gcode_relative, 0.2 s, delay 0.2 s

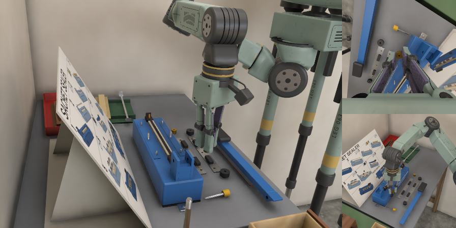R 601 139 881, 0 0 -100, 97 23 0, 14. Base. Camera 986 619 1201, -47 -79 -40, -87 48 7

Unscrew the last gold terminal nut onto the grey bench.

G91 G1 X-7.3 Y4.8 Z-36.8 A0.0 B-0.2 C-13.2 S10.8
